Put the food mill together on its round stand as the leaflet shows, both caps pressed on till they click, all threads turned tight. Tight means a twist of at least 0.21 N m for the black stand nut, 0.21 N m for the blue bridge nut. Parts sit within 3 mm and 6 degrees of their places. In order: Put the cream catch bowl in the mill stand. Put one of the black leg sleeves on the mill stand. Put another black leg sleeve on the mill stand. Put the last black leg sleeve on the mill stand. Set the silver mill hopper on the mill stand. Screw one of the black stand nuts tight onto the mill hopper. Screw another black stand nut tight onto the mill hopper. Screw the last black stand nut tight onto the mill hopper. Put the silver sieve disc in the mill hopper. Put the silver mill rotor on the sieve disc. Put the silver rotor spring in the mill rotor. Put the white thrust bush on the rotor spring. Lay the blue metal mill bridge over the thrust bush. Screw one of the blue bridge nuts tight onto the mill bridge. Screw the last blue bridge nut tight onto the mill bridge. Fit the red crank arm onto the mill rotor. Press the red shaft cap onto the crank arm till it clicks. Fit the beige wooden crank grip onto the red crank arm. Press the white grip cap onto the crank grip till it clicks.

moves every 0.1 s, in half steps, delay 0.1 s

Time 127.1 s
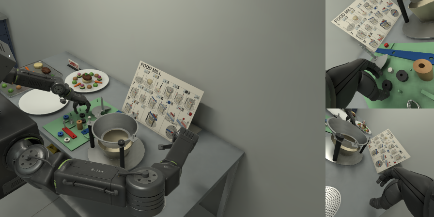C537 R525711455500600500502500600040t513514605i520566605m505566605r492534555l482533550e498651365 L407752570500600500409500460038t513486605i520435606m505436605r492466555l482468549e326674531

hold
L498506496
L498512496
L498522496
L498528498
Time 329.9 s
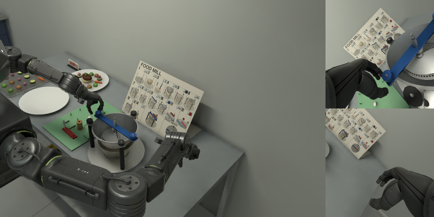C537 R533711448500600500559500581040t513513604i520565605m505566605r492534555l482533550e487654363 L434719530501600500422501437028t512481604i520440605m505441605r492466555l482467550e344663542

hold
L504498479
L514498460
L530498448
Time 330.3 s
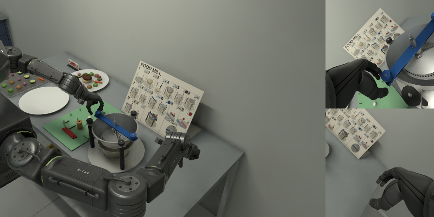C537 R533711448500600500559500581040t513513604i520565605m505566605r492534555l482533550e487654363 L435719528500600500422500437030t512481604i519438606m505441605r492466555l482467550e346664542

L543498453e561500491
L541498475i501507499
L529498505
L498498536i500501500
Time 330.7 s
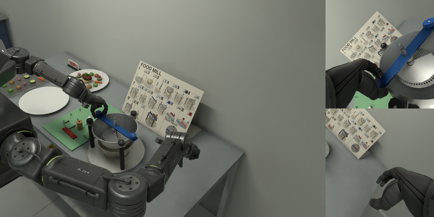C537 R533711448500600500559500581040t513513604i520565605m505566605r492534555l482533550e487654363 L441719523500600500422500437028t512481604i520441605m505440605r492466555l482467550e353664541

L472500552
L453500544
L452500524
L475500493t497495499
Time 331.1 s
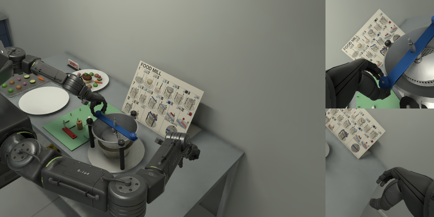C537 R533711448500600500559500581040t513513604i520565605m505566605r492534555l482533550e487654363 L436719530501600500422501437030t513482605i520441605m505441605r492466555l482467550e347664542

L500500468
L517498470t500499500
L518498482e526494497
L511498493
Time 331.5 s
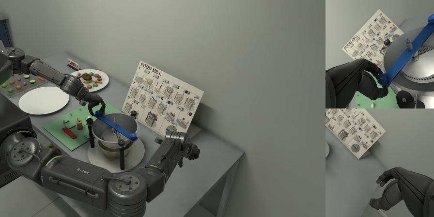C537 R533711448500600500559500581040t513513604i520565605m505566605r492534555l482533550e487654363 L437720527500600500422500437028t512481604i520439606m505441605r492466555l482467550e349664541

hold
hold
hold
hold
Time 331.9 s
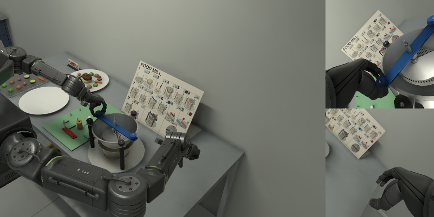C537 R533711448500600500559500581040t513513604i520565605m505566605r492534555l482533550e487654363 L438719527500600500422500437028t512481604i520441605m505441605r492466555l482467550e350663541

hold
Lt500495500i500505500m500505500
hold
L496498500t501500500i500505500m500505500
Lt501498500i500501500m500501500
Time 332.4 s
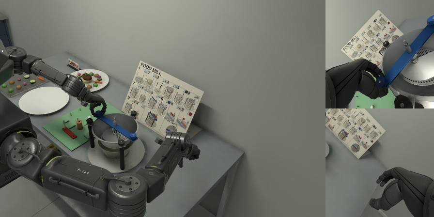C537 R533711448500600500559500581040t513513604i520565605m505566605r492534555l482533550e487654363 L438719527500600500422500437024t513480605i520444606m505443606r492466555l482467550e350663541

Lt501489497i499505498m500505498r500500499
Lt501479494i499509497m500508496r500500497l500500498
Lt502475491i498512496m499511495l501500498
hold
L498498500500508500500m499511496r500500498l501499498
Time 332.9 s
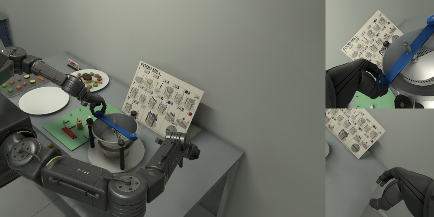C537 R533711448500600500559500581040t513513604i520565605m505566605r492534555l482533550e487654363 L438719526500600500422500437021t513477604i520445605m505444605r492466552l483467548e350663541

L498498500500522500500r500500498
L496498502500538500500t500481494i499510497m501510496r500500498l500500498
L496498502500546500500t500478493i499511497m501511496r500500498l500500498
L496498500500550498500t499477492i499512496r500500498
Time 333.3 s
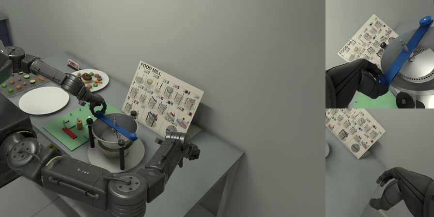C537 R533711448500600500559500581040t513513604i520565605m505566605r492534555l482533550e487654363 L438719527500600500413500450021t514478604i520444605m505445605r492466550l482467545e347663542

L498498498500550498500t498480493i499511497m500508497r500500498l500500498
L498498498500548498500t498478492i498512496m500509496r500499498l500499499
L498498498500546500500t498477492i498513496m499510496l500499499
L498498498500544500500
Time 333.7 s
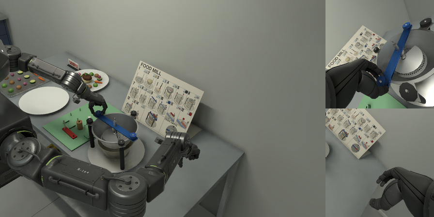C537 R533711448500600500559500581040t513513604i520565605m505566605r492534555l482533550e487654363 L438719527500600500403500475021t515478604i520444605m505445605r492465548l482466544e344662542

L498498498500542500500r499499499l500499499e498488500
L498498498500542500500
L498498498500542498500
L498498496500542498500t496477492m501508497
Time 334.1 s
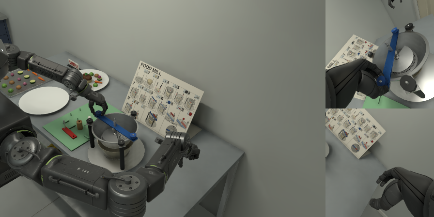C537 R533711448500600500559500581040t513513604i520565605m505566605r492534555l482533550e487653363 L438719527500600500400500495020t515477604i519444605m504446605r491464547l482465543e343661542

L498498496500542498500
L498498496500536500500
L497498494500530500500t494477492r500499500
L497498494500522500500
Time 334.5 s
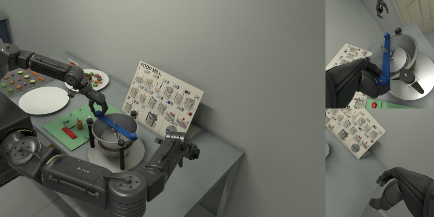C537 R533711449500600500559500581040t513513604i520565605m505566605r492534555l482533550e487653363 L438719527500600500402501517020t516477604i519443606m504447604r491464547l482465543e343661542

L497498494500518500500t492477491
L497498494500516500500
L497498494500516500500
L497498494500516500500
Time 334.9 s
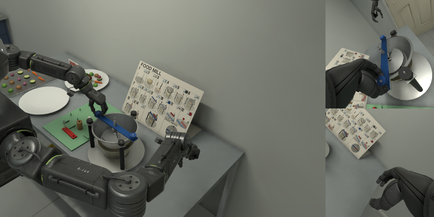C537 R533711448500600500559500581040t513513604i520565605m505566605r492534555l482533550e487653363 L438719527501600500403501526020t515477604i520443606m504446605r491464547l482465543e343661542

L497498494500514500500t492478492
L497498494502514500500
L497498494502514500500
L497498494500516500500
